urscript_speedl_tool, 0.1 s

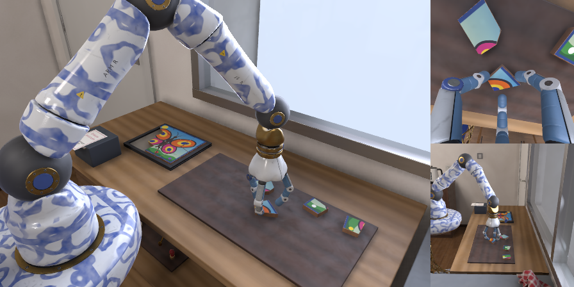R 120 537 614, 0 100 -1, 55 -1 -83, 51, tips 0 -34 146, 29 17 146, -29 17 147. Base. Camera 576, -1 51 86, 100 2 0

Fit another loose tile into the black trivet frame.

speedl(in_tool([-0.001, 0.003, 0.025, 0.00, 0.00, 0.00]), a=5)
rq_move(164)
set_thumb([0.000, 0.000, 0.000])
set_index([0.000, 0.000, 0.000])
set_middle([0.000, 0.000, 0.000])
set_base([0.000, 0.000, 0.00])
